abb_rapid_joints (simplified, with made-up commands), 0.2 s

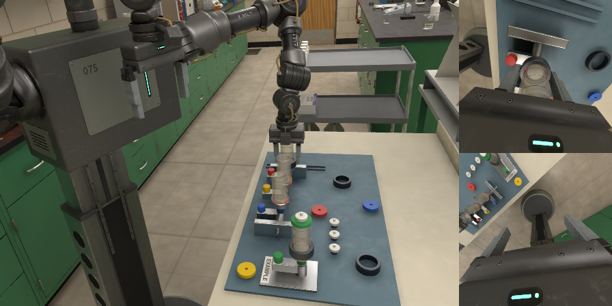R joints 135 9 -86 124 -69 42 -145, 315 -32 496, 0 0 -100, 0 -100 0, 110. L joints -61 112 10 126 -39 -18 66, 288 472 113, 0 0 -100, 91 40 0, 59. Torso joints 845. Camera 873 -485 738, -58 67 -46, 78 62 -9
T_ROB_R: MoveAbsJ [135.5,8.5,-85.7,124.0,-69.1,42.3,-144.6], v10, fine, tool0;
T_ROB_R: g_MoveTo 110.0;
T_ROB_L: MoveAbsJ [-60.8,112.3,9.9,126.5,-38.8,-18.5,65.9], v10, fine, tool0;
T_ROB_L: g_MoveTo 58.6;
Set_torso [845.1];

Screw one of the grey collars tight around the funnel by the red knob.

T_ROB_R: MoveAbsJ [135.5,8.6,-85.7,124.1,-69.1,42.3,-144.6], v10, fine, tool0;
T_ROB_L: MoveAbsJ [-60.7,113.3,8.9,126.6,-37.6,-18.5,36.7], v20, fine, tool0;
T_ROB_L: g_MoveTo 52.6;
